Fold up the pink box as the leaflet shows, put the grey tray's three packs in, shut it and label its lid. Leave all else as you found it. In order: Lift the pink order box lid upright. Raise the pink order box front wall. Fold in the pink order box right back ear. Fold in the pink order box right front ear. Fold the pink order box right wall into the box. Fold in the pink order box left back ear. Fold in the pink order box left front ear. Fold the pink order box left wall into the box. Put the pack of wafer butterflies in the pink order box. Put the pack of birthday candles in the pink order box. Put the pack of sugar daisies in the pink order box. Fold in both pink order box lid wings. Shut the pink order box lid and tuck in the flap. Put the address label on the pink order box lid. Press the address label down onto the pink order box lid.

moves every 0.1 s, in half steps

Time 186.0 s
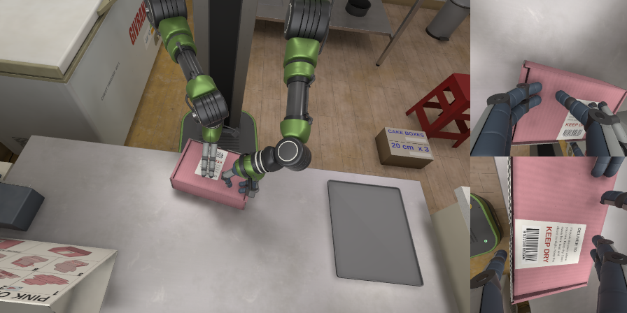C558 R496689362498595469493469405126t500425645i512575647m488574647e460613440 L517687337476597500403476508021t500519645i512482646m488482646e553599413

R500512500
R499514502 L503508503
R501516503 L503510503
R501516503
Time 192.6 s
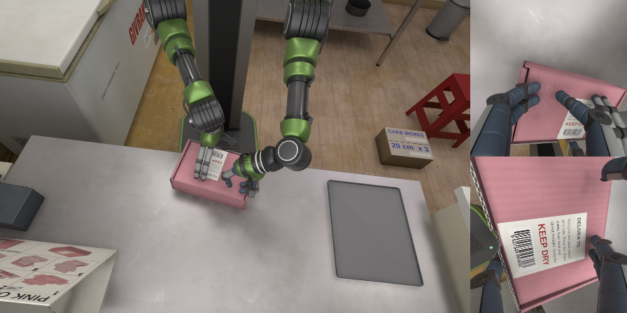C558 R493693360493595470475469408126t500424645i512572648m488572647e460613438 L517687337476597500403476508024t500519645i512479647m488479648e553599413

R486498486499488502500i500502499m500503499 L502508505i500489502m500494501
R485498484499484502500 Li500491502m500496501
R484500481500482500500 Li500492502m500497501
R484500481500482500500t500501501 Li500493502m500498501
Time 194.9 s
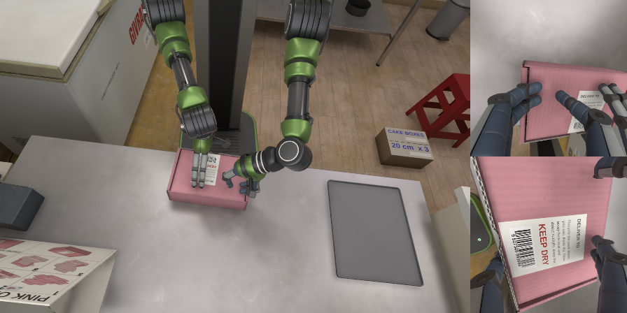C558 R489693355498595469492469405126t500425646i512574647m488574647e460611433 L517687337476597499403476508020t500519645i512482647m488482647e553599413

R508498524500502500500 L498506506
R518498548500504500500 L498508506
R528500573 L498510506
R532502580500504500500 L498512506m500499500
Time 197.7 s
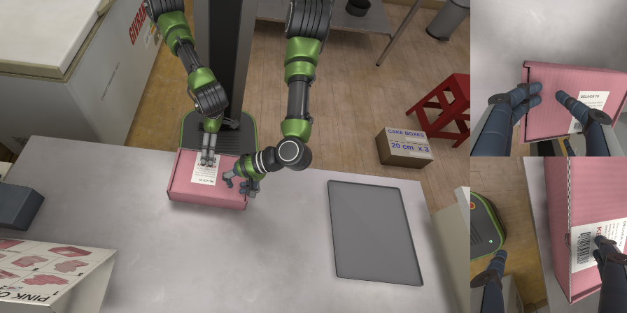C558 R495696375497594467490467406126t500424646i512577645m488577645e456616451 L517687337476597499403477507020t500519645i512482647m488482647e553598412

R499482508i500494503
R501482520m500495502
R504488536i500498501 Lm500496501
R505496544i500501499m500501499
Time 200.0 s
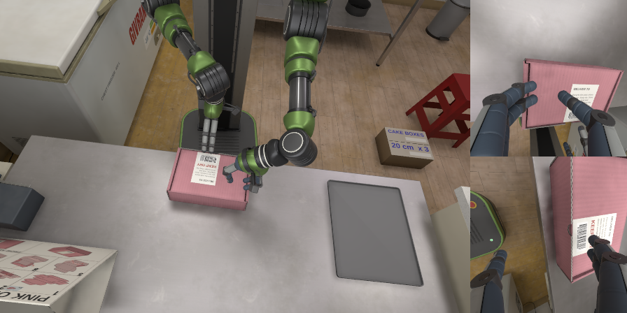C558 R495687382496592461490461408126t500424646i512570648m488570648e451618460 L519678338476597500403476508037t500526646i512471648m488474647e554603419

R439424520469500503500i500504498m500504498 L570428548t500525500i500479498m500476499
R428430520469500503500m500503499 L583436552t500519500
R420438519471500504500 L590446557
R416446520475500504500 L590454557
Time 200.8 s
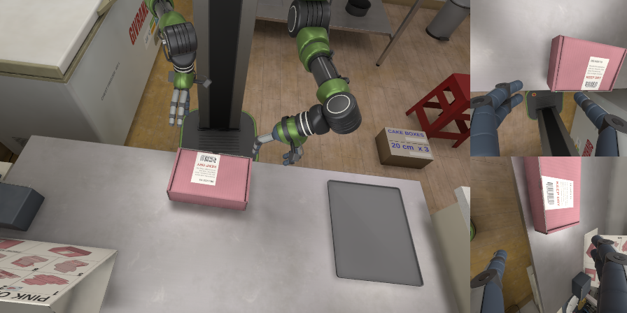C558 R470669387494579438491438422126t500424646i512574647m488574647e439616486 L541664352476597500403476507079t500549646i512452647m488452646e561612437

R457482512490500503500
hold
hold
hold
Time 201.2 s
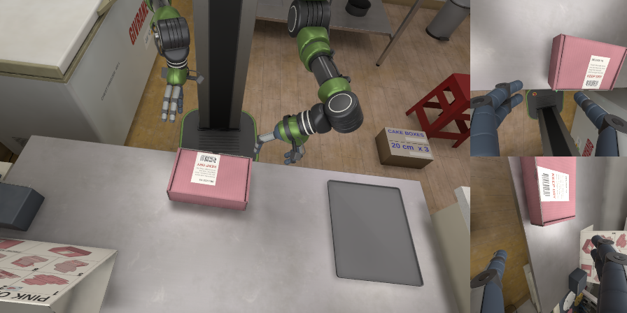C558 R466668388493577436492436424126t500424646i512574647m488574647e438614491 L541664352476597500403476507079t500549646i512452647m488452646e562612437

hold
hold
hold
hold
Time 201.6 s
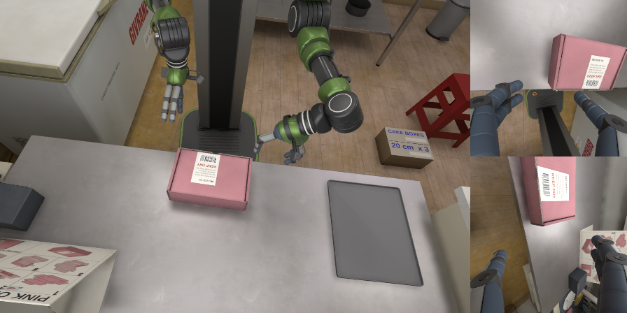C558 R466668388493577436492436424126t500424646i512574647m488574647e438614491 L541664352476597500403476508079t500549646i512452647m488452646e562612437

hold
hold
hold
hold
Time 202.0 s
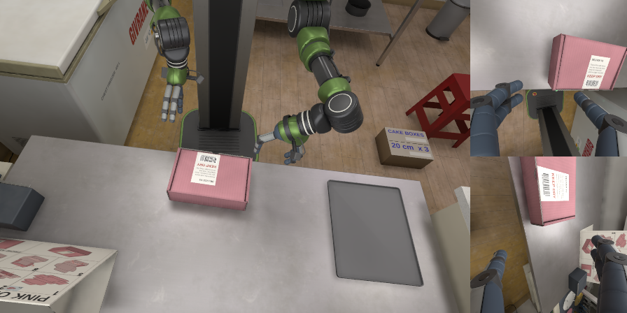C558 R466668388493577436492436424126t500424646i512574647m488574647e438614491 L541664352476597500403476508079t500549646i512452647m488452646e562612437

done
